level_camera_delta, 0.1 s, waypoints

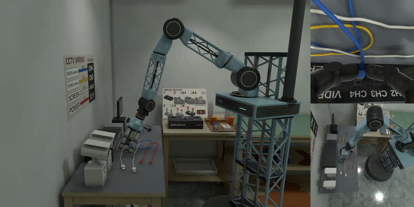R -173 558 1411, -44 89 -10, 7 -8 -99, 9, tips 0 -18 158, 30 94 177, 0 15 160, -30 94 177. Camera 611, 0 21 98, 100 -1 0

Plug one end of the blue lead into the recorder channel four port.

R487499502502501499491t500506496i500498500m500491496r500499500
